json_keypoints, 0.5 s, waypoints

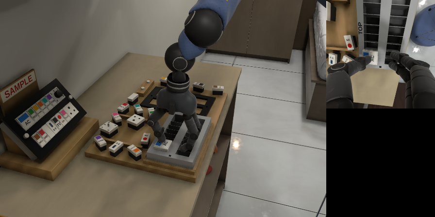R 704 107 92, 5 -1 -100, -99 14 -5, 48, tips 0 -36 174, 15 35 178, -15 34 178. Base. Camera 587 877 697, 16 -83 -54, -98 -18 -1
{"arm": {"points": [697.4, 108.1, 212.1, 737.6, 102.6, 94.1, 669.9, 112.2, 90.4], "thumb": [0.0, -36.3, 174.0], "index": [15.2, 34.8, 177.9], "middle": [-15.2, 34.3, 177.9]}, "base": [0.0, 0.0, 0.000]}

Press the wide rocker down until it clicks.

{"arm": {"points": [699.9, 107.3, 208.8, 735.3, 102.4, 88.7, 664.3, 112.0, 88.8], "thumb": [0.0, -38.9, 179.2], "index": [15.2, 35.0, 177.9], "middle": [-15.2, 34.0, 177.8]}, "base": [-0.1, 0.3, 0.000]}
